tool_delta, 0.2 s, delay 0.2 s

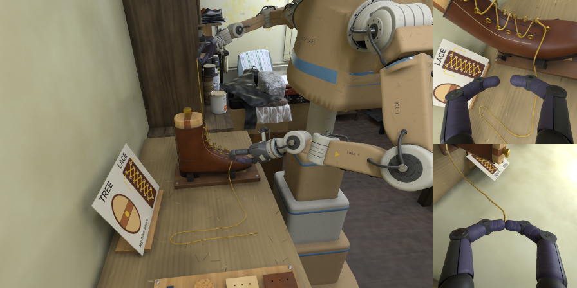R -95 233 1133, -53 23 -82, 17 -92 -36, 0, tips 0 -7 130, 0 7 131. L 37 489 706, -75 51 41, 66 61 44, 15, tips 0 16 131, 0 -15 130. Base. Camera 642, -2 51 86, 100 5 0

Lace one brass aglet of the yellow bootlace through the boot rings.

R525438545512487558500t500512492i500482486 L429493447514485442499t500501500i500500500 B500500500
